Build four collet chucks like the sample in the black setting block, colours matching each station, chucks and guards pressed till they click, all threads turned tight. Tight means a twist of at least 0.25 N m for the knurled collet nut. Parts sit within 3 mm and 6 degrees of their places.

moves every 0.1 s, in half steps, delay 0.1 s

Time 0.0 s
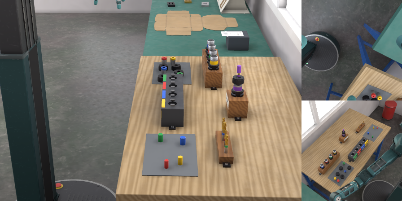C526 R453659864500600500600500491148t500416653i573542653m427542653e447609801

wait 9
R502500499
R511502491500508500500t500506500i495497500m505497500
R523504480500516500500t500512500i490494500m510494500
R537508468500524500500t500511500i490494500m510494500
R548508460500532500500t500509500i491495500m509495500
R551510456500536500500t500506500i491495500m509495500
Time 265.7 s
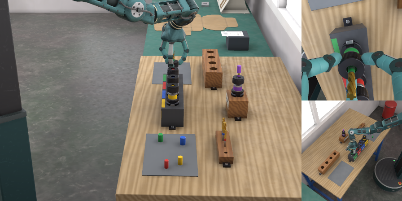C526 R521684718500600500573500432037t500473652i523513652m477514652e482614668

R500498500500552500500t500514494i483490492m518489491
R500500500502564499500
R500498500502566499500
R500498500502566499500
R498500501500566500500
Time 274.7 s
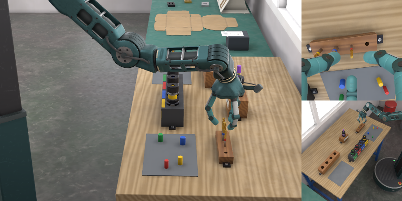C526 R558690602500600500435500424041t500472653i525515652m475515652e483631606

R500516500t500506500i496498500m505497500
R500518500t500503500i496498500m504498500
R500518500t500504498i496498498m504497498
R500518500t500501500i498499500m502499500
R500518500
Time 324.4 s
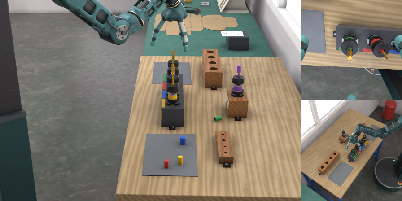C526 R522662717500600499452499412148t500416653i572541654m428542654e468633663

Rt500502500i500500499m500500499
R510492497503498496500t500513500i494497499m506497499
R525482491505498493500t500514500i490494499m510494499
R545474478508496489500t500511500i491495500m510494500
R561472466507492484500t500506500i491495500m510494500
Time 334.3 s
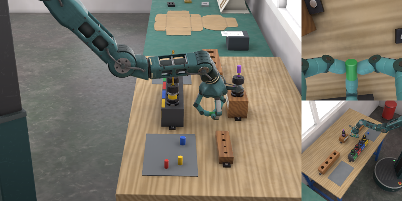C526 R553711652500600503428503431014t500483636i513508635m488507636e476648630

R488508486496532502500
R490508485497530499500
R490506485497528499500
R491504489498522501500
R494504494498514501500
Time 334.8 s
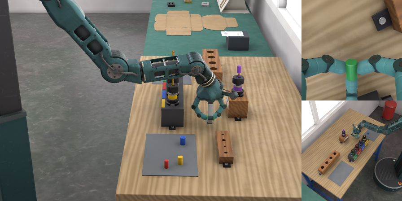C526 R550713648500600501411501454014t500483636i513508635m488507636e469653630

R496508497498508501500
R499514498
R500518500
R500520500
R500518500
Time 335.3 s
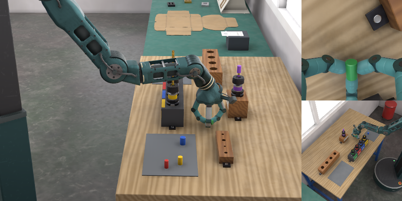C526 R549717648500600501409500459014t500483636i513508635m488507636e469653630

R500514500
Ri494495496m505496496
Ri494495496m505496496
Ri494495496m505496496
Ri494495496m505496496
Rt500504498i495496497m504497497
Rt500501499i498499499m501499499
Rt500499500i501500500m499500500
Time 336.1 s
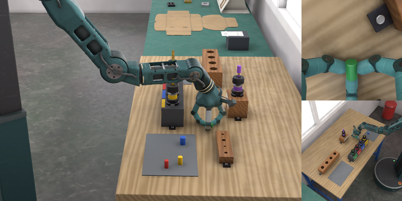C526 R549719648500600501409500459014t500483636i514508635m488507636e469653630

Rt500499500m499501500
Rt500498500i501501500m498501500
Rt500498500i502501500m497501500
Rt500494500i505503500m493504500
Rt500492500i507504500m492504500
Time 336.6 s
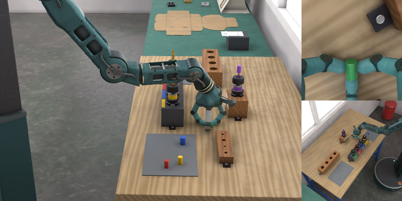C526 R549719648500600501409500459019t500481636i516509636m487508636e469653630

Rt500492501i505503501m494504501
Rt500494501
R500498500
R500482500t500494500
R500466500500498500500t500499500
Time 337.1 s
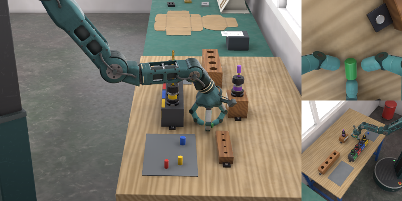C526 R549719648500600501409500459035t500471636i522512636m479512636e469653630

R500466500500488500500t500502500
R502478499500478500500
R504486498500470500500
R504492498500466500500t500502500i499499500m501500500
R502494499500464500500t500509496i490494494m510494494
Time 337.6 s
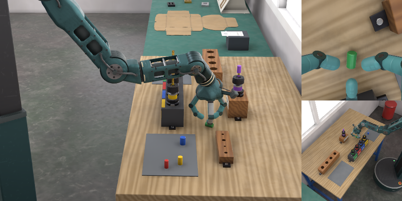C526 R550712647500600500416500446035t500472636i522512636m479512637e469653629

R502494499500464500500t500503500i500500501m499500500
R502494499500464500500i502501501
R502494499501464502500
R502494499501464502500
R504494498500466500500
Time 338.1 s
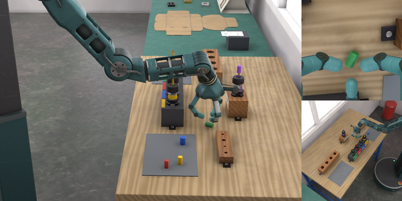C526 R550711647500600500439500421031t500476636i520512636m479512636e474650627

R501496497500466500500
R502494499500464500500
R502494499500464500500
R504492498501464502500
R502494499501466502500
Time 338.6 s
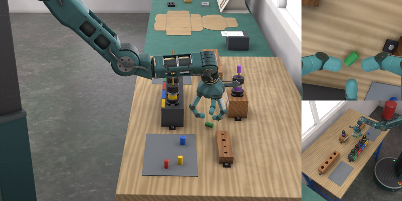C526 R551709647501600500469500405033t500475636i521512636m478512636e479645626

R502494499500470500500
R502496499500478500500
R502496499500484500500
hold
hold
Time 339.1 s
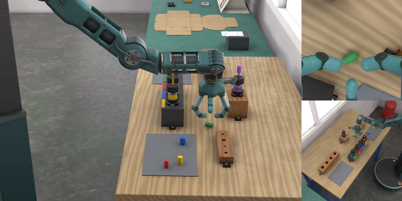C526 R551708647500600500493500400033t500475636i521512636m478512636e485640626

R500508500
R500516500
R500524500
R503530501
R500534500
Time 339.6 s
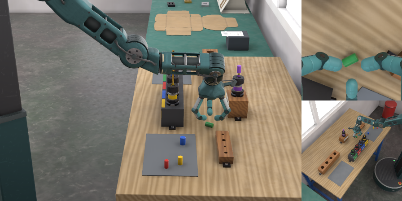C526 R551711646500600500494500400033t500475636i521512636m478512636e486639626

R500532500
R500524500
R500518500
hold
hold
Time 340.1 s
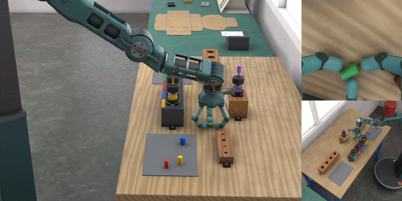C526 R551718646500600500494500400033t500475636i521512636m478512636e490633626

hold
hold
hold
R500502500
R500504500
hold
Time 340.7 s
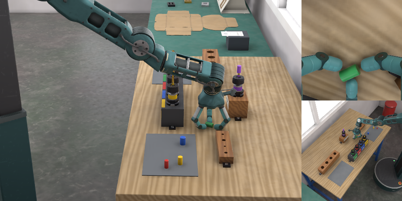C526 R551719646500600500494500400033t500475636i521512636m478512636e491633626

R500502500t500505500i496498500m504498500
hold
R500504500t500505500i496498500m504498500
Rt500503500i496498500m504498500
Rt500503500i496498500m504498500
